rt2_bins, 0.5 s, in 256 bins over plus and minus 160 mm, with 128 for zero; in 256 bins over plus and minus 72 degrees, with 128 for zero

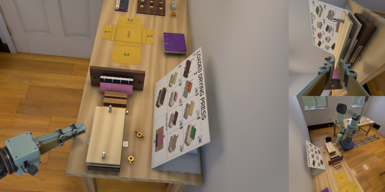R 422 -721 93, 61 -77 -18, -7 17 -98, 15. Base. Camera -70 -893 995, 60 -6 -80, 3 -100 10

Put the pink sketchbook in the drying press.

0 149 120 146 143 159 119 191 128 128 128
